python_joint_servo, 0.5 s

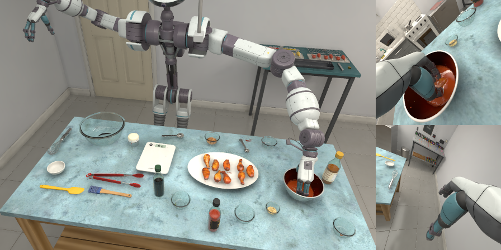R joints 111 131 -67 116 94 -86 5, 190 -740 449, 1 0 -100, 94 -34 1, 119, tips 21 -14 152, 30 130 154, 6 130 155. L joints 88 76 -107 60 118 -29 -32, 634 824 27, -1 8 -100, -100 2 1, 26, tips 21 -34 153, 30 -81 155, 6 -79 154. Torso joints 561. Base. Camera 1605 469 1060, -78 -16 -61, -22 97 3
right.servo_j([1.936, 2.283, -1.162, 2.023, 1.649, -1.494, 0.080])
right.gripper.move(0.119)
right.move_thumb(0.021, -0.014, 0.152)
right.move_index(0.030, 0.130, 0.154)
right.move_middle(0.006, 0.130, 0.155)
left.servo_j([1.528, 1.332, -1.874, 1.053, 2.064, -0.511, -0.563])
left.gripper.move(0.026)
left.move_thumb(0.021, -0.034, 0.153)
left.move_index(0.030, -0.081, 0.155)
left.move_middle(0.006, -0.079, 0.154)
torso.move(0.561)
base.move(0.000, 0.000, 0.000)

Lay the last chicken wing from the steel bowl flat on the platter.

right.servo_j([1.936, 2.283, -1.163, 2.023, 1.648, -1.493, 0.080])
left.servo_j([1.578, 1.365, -1.862, 1.095, 1.980, -0.556, -0.501])
left.gripper.move(0.011)
left.move_thumb(0.022, -0.042, 0.151)
left.move_index(0.030, -0.075, 0.153)
left.move_middle(0.006, -0.078, 0.153)
